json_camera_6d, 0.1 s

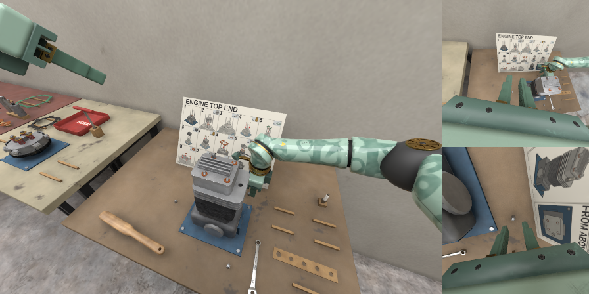R 123 160 616, 0 74 67, 35 -63 69, 29. L -233 -132 302, 41 15 90, 82 38 -43, 15. Base. Head 0 41. Camera 567, 0 -75 -66
{"right": {"position": [0.123, 0.160, 0.616], "rotation": [-0.937, -0.238, 0.257, 0.350, -0.631, 0.692], "gripper": 0.029}, "left": {"position": [-0.233, -0.132, 0.302], "rotation": [0.405, -0.914, -0.034, 0.818, 0.379, -0.433], "gripper": 0.015}, "base": [0.000, 0.000, 0.000], "head": [0.001, 0.722]}

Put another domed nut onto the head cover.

{"right": {"position": [0.116, 0.158, 0.617], "rotation": [-0.945, -0.222, 0.240, 0.327, -0.636, 0.699], "gripper": 0.029}, "left": {"position": [-0.233, -0.132, 0.302], "rotation": [0.405, -0.914, -0.034, 0.818, 0.379, -0.433], "gripper": 0.015}, "base": [0.000, 0.000, 0.000], "head": [0.001, 0.722]}
